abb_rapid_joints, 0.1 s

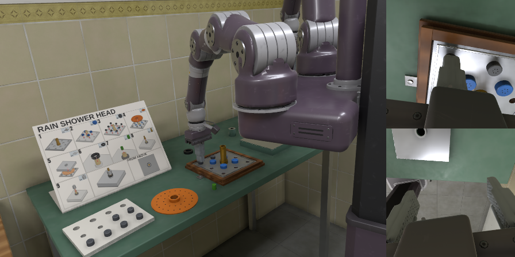R joints 56 12 26 101 1 41 -57, 260 -490 316, 1 0 -100, 0 -100 0, 94. L joints -34 75 12 60 0 33 20, 461 -87 39, 0 0 -100, -25 -97 0, 0. Torso joints 857. Base. Camera -211 756 510, 61 -73 -31, -79 -61 -10
T_ROB_R: MoveAbsJ [56.3,11.9,25.6,101.1,0.5,41.2,-56.7], vmax, fine, tool0;
T_ROB_R: g_MoveTo 94.0;
T_ROB_L: MoveAbsJ [-34.3,75.4,12.4,59.5,0.0,32.9,20.1], vmax, fine, tool0;
T_ROB_L: g_MoveTo 0.0;
Set_torso [856.6];
Set_base [0.0,0.0,0.0];

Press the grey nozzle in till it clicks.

T_ROB_R: MoveAbsJ [56.3,11.9,25.5,101.0,0.5,41.5,-56.7], vmax, fine, tool0;
T_ROB_L: MoveAbsJ [-34.3,75.4,12.7,59.8,0.2,32.5,19.9], vmax, fine, tool0;
Set_torso [855.6];
Set_base [0.3,-0.2,0.0];
